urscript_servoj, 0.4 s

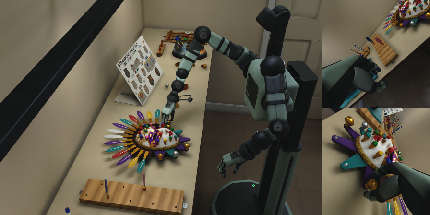R joints 126 15 13 106 -11 2 -54, 518 -116 66, 1 0 -100, 68 73 0, 38, tips 12 14 105, 20 64 106, 6 64 105, -8 34 55. L joints 159 10 -70 123 -57 -17 -49, 353 438 240, 0 1 -100, -98 18 0, 27, tips 13 -20 104, 18 -58 105, 3 -59 105, -10 -59 102. Torso joints 772. Base. Camera 708 1356 1249, -8 -80 -59, -99 11 -1
servoj([2.1916, 0.2656, 0.2240, 1.8462, -0.1874, 0.0331, -0.9460]) # right
rq_move(136) # right
set_thumb([0.012, 0.014, 0.105]) # right
set_index([0.020, 0.064, 0.106]) # right
set_middle([0.006, 0.064, 0.105]) # right
set_ring([-0.008, 0.034, 0.055]) # right
servoj([2.7671, 0.1696, -1.2223, 2.1450, -0.9918, -0.3051, -0.8524]) # left
rq_move(171) # left
set_thumb([0.013, -0.020, 0.104]) # left
set_index([0.018, -0.058, 0.105]) # left
set_middle([0.003, -0.059, 0.105]) # left
set_ring([-0.010, -0.059, 0.102]) # left
set_torso([0.772])
set_base([0.000, 0.000, 0.0000])

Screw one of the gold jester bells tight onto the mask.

servoj([2.0062, 0.2138, 0.1606, 1.3771, -0.5407, -0.7515, -1.5143]) # right
set_thumb([0.013, 0.014, 0.105]) # right
rq_move(172) # left
set_thumb([0.013, -0.019, 0.104]) # left
set_index([0.018, -0.059, 0.105]) # left
set_ring([-0.010, -0.059, 0.103]) # left
set_base([0.000, 0.000, -0.0002])
